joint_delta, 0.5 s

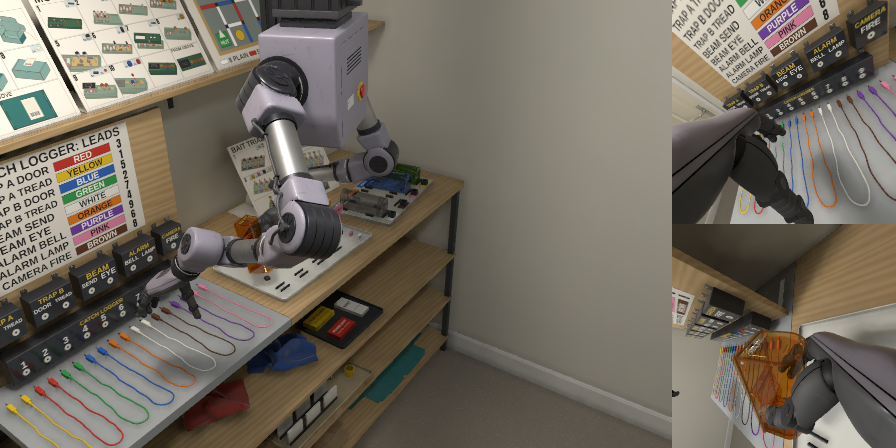R joints -28 6 105 69 -61 27, 248 -83 122, -15 98 -15, 79 3 -61, 49, tips 15 15 124, 23 79 125, 5 79 125, -13 75 121, -34 74 110. L joints -57 48 129 -5 -36 52, 245 377 204, 0 0 -100, -100 0 0, 96, tips 15 12 123, 26 -105 124, 5 -106 125, -16 -106 122, -40 -102 103. Torso joints 793. Base. Camera -461 1365 1060, 26 -83 -49, -96 -29 -2

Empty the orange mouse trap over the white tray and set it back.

R480544646242457746485t503523495i499487498m500492498r500498499l500500500 L501498500501499498500 B500500500
